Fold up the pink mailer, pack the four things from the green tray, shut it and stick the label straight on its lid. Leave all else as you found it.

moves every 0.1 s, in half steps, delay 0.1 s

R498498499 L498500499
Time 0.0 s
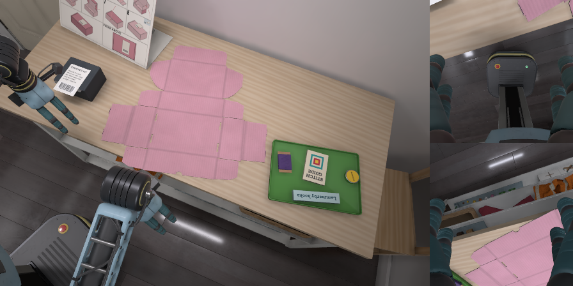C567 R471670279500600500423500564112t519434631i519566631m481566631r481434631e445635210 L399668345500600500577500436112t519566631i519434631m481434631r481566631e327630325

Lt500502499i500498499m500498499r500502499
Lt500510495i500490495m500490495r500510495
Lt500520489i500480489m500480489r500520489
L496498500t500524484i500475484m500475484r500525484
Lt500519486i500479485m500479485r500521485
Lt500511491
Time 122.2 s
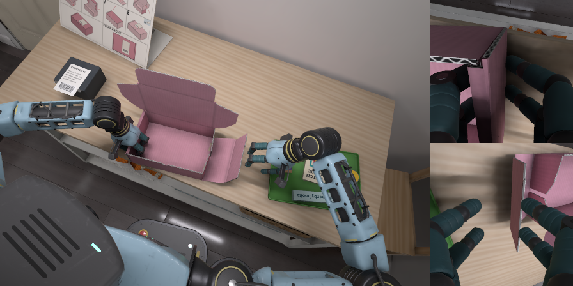C567 R545679314457590510413456521040t518472631i519528631m481528631r481472631e586640235 L449709335513599496404514524005t519510630i519489631m481489630r481510630e367650321

hold
R503522490503500511500t500494500i500506500m500506500r500494500
R508542484507500522500t500489500i500511500m500511500r500489500
R513560480509500531500
R513564480509500534500
R505562487509500539500
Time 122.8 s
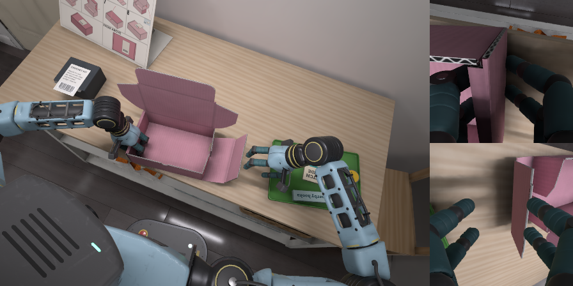C567 R545684312449585512417448520056t518463631i519536631m481536631r481464631e585639230 L449709335513599496404514524005t519510630i519489631m481489630r481510630e367650321

R495560493510500541500
R487556498510502546500
R481554502513502545500
R470540505511502539500
R460522509509502534500
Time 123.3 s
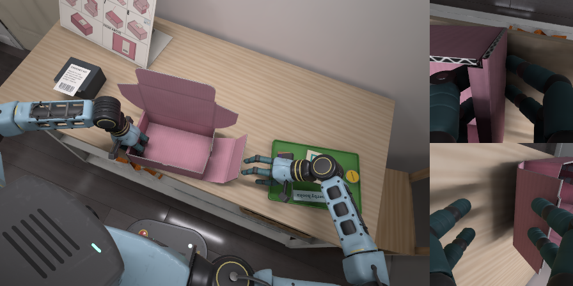C567 R544696311426565517437424516061t518461631i519539631m481538631r481461631e585641227 L449709335513599496404514524005t519510630i519489631m481489630r481510630e367650321

R444498514506502523500
R432480514503500515500
R424470517503500508500
R419466517502500505500
R417470518
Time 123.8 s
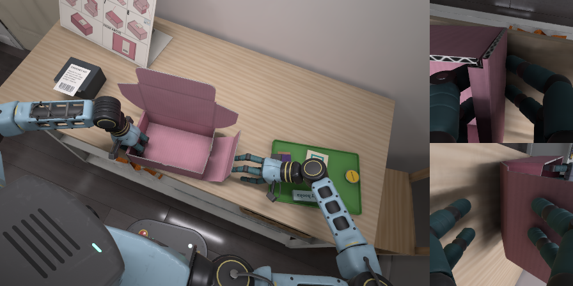C567 R533696314417551520450414512061t518461631i519539631m481538631r481461631e585643230 L449709335513599496404514524005t519510630i519489631m481489630r481510630e367650321

R416476520
R416484520i500501500e501508537
R418490519
R440494512
hold
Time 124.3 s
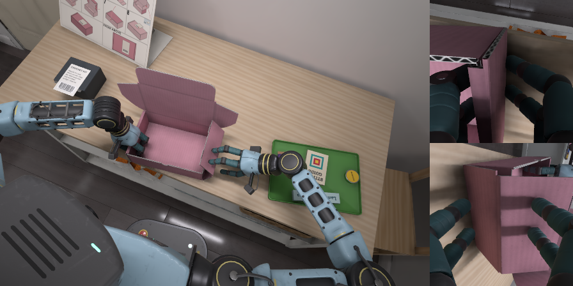C567 R516692318416550520451413512061t518461631i519539631m481538631r481461631e585645236 L449709335513599496404514524005t519510630i519489631m481489630r481510630e367650321

hold
R496498498
hold
hold
R488500501498500486500
R478502504494500472500
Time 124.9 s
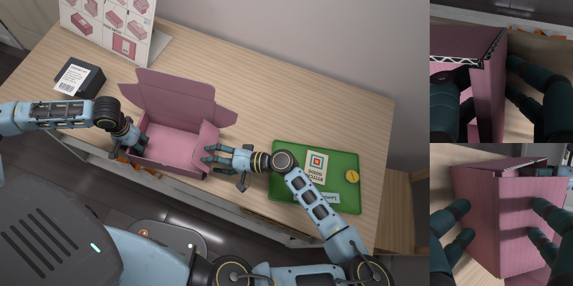C567 R512691319416550520452413512061t518461631i519539631m481538631r481461631e585645238 L449709335513599496404514524005t519510630i519489631m481489630r481510630e367650321

R468500506491500461500
R467502508488500458500
R467502508489500456500
R468502506489500456500m500501500
R472504506490500454500
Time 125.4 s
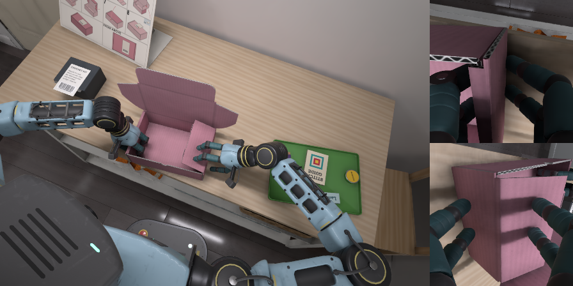C567 R508692320430569516433428517062t518461631i519539631m481539631r481461631e585645246 L449709335513599496404514524005t519510630i519489631m481489630r481510630e367650321

R478506504490502454500m500502501
R483508503490502454500
R486510502489500456500m500503501e478484574
R487512500489500456500
R488512501490500459500m500505500
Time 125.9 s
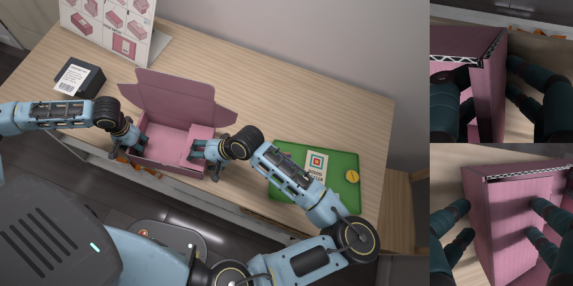C567 R504694321454588511414453522062t518461631i519539631m481537631r481461631e582644260 L449709335513599496404514524005t519510630i519489630m481489630r481510630e367650321

R491508500493500470500
R496504500496500482500
Rm500505500
Rm500506500
hold
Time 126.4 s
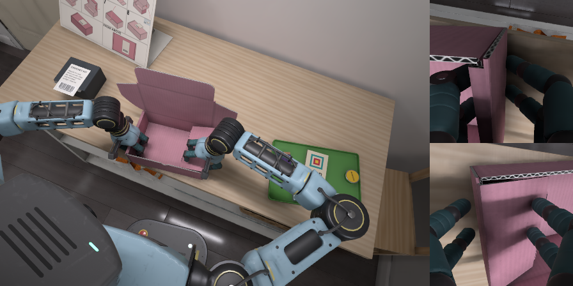C567 R503696322472596507407472523062t518461631i519539631m481538631r481461631e577641269 L449709335513599496404514524005t519510630i519489630m481489630r481511630e367649321

hold
R496494500497498487500t500505500m500501500r500505500
R493492501494498477500
R495506502493498474500t500505500m500499500r500505500
R498526499495500479500t500505500m500501500r500505500
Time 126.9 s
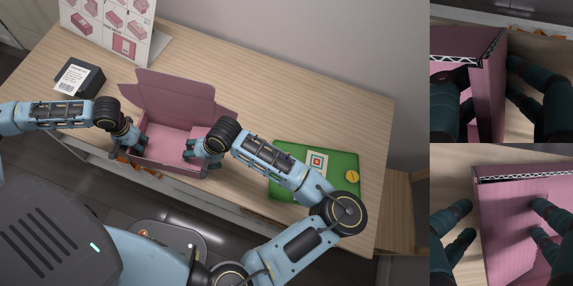C567 R503695322477597505406477523058t518464631i519539631m481542631r481464631e576641272 L449709335513599496404514524005t519510630i519489630m481489630r481510630e367649321

R504536497497500487500t500505500m500501500r500505500
R509536496t500505500r500505500
R509530496t500505500r500505500
R509526496t500505500r500505500
R509522496t500505500r500505500
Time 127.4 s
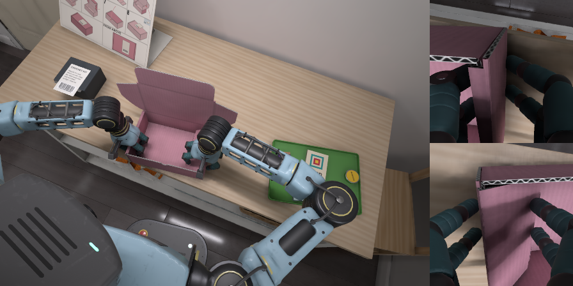C567 R504701322486599502404486523049t518471631i519537631m481542631r481470631e573642276 L449709335513599496404514524005t519510630i519489630m481489630r481511630e367649321

R509518496t500505500r500505500
R509516496t500505500r500505500
R509514496t500505500r500505500
R509514496t500505500r500505500
R509512496t500505500r500505500
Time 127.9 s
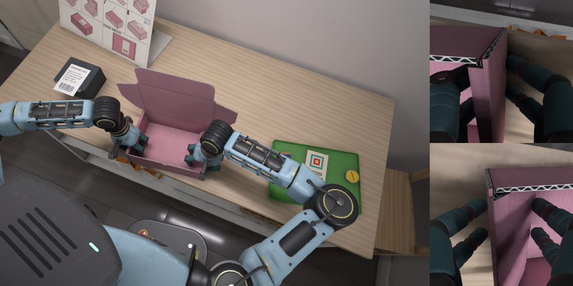C567 R505704321486599503404486523043t518479631i519538631m481542631r481477631e574643274 L449709335514599496404514524005t519510630i519489631m481489630r481510630e367649321

R509510496t500505500r500505500
R509508496t500505500r500505500
R506508496t500505500r500505500
R504508497t500505500r500505500
R501508498t500505500r500505500
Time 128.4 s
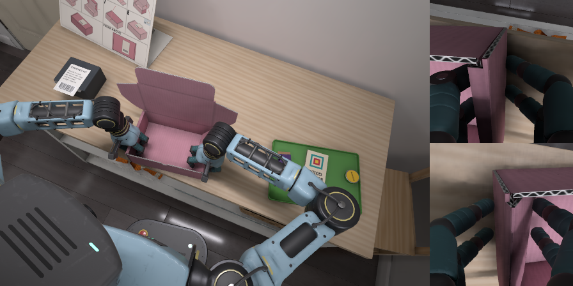C567 R507706321486599502404486523037t518486631i519539631m481542631r481484631e575644273 L449709335514599496404514524005t519510630i519489631m481489630r481510630e367649321

R501510498t501500500r500505500
R501510498t500499500r500505500
R499512497r500505500
Rt500507498i500489500m500489500r500508497
Rt500519491i500468493m500468494r500525485
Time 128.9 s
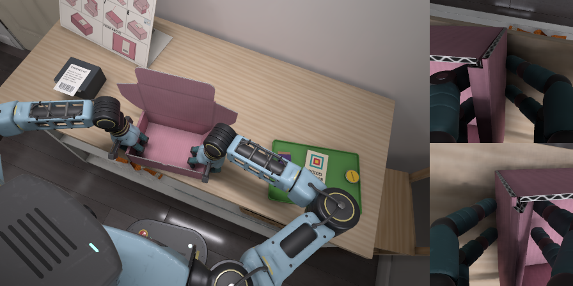C567 R508708321486599503404486523036t519488631i519540631m481542631r481489631e575645273 L449709335513599496404514524005t519510630i519489631m481489630r481510630e367649321

R498506499t500528482i500452482m500452483r500538470
Rt500528480i500452478m500454480r500539466 Lt500494498m500508497r500488495
Rt500521486i500463482m500466484r500532473
Rt500515490i500470484m500473486r500527479 Li500507497m500505498
R495494506t500515491 L507496504
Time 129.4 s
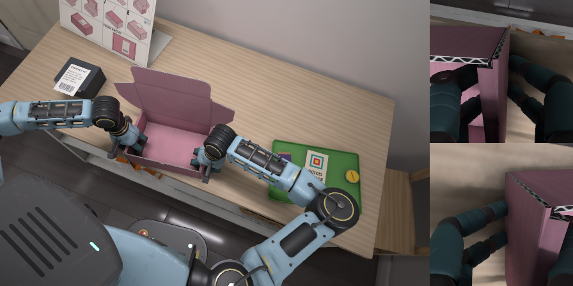C567 R508709320487599502404487524002t519501624i519520629m481520629r481502624e575645273 L448709335513599496404513524005t519513631i519491630m481491630r481513631e366649321

R497490519501498503500m500472486 L510492516
R501488537i500470483r500526479 L515490532
R505490552e485492524 L517492547
R508494563 L521496556
R508496567 L520498562
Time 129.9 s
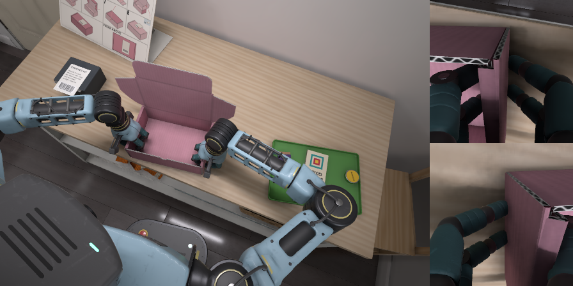C567 R509708325487599502404487524002t519501625i519519629m481520629r481501624e574644275 L449708340513599496404513524005t519512631i519491630m481491630r481513631e368649322

R509496570501496503500r500526481 L522498563501498498500
R509494570 L522498563
R507496557 L518498552e533496515
R501496537504498502500 L513498531e521492511
Le511494505
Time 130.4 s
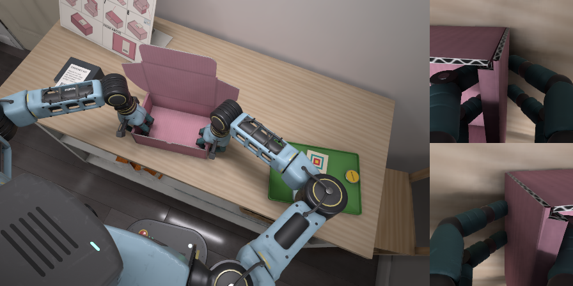C567 R513708339487599501403487523002t519501625i519519629m481520629r481501625e570644281 L452708353513599496404513523005t519512631i519491630m481491630r481513631e375649325

Rt500514491i500469482m500472484r500525481 L506498501
hold
hold
B500499499
Rt500514492m500471484r500525482 Li500506498m500504499r500485494 B500490491
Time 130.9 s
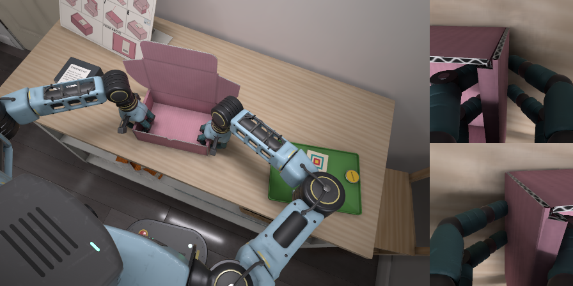C567 R513708341487599502403487522002t519501625i519519629m481520629r481501625e569644281 L453708355513599496404513523005t519512631i519491630m481491630r481513631e376648326

B500475476
B500460462
Ri500468481r500524483 B500453454
B500455457
B500466467
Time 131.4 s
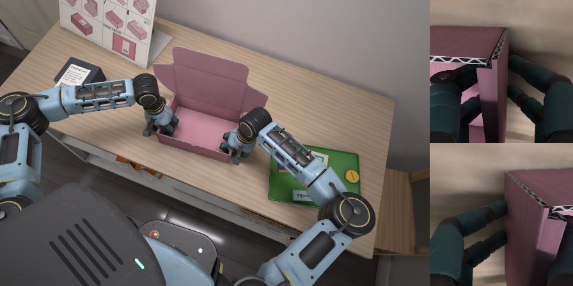C567 R537708332488599503406487532002t519501625i519519629m481520629r481501625e587644267 L478708351512599495406513532005t519512631i519491630m481491630r481512631e399648330

B500484484
hold
hold
Rt500513492i500468480m500471483r500523484
hold
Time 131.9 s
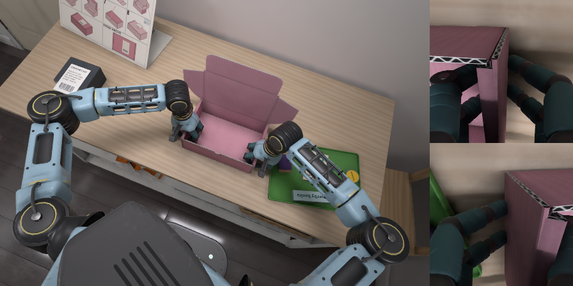C567 R550708325488599504408488537002t519501625i519519629m481519629r481501625e597644258 L492708348512599494408514537005t519512631i519491630m481491630r481512631e412648331

hold
hold
hold
Rt500513493m500470482r500523485
hold
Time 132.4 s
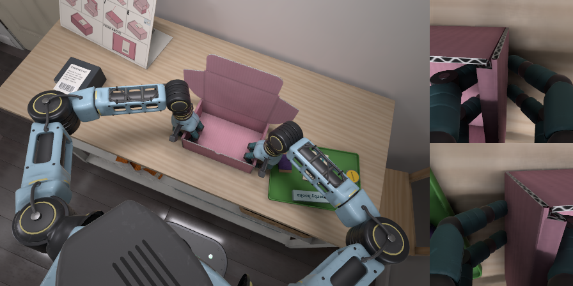C567 R551708325488599504408487537002t519501625i519519629m481519629r481501625e597644257 L493708348512599494408513537005t519512631i519491630m481491630r481512631e412648331

hold
R493502501 L505504496
R491506500 L505508496
R491508500t500513493i500468479r500522486 L505508496
hold
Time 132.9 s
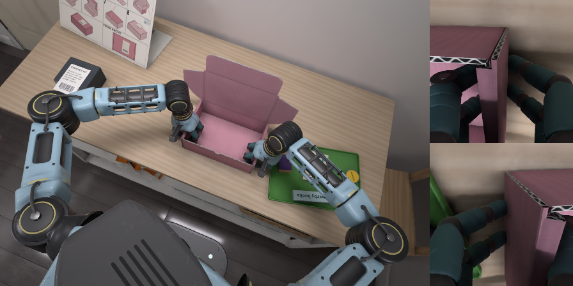C567 R551709325488599504408487537003t519500626i519519629m481519629r481501625e597645257 L493709348512599494408513537005t519512631i519491630m481491630r481512631e412649331

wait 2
L505500496
hold
Lt500496499i500503499m500502499r500492497
Rt500512493m500470481r500521487 Lt500501500i500501500m500501500r500501500
R493496501 Lt500502500i500498500m500498500r500502500
Lt500504500i500495500m500495500r500504500
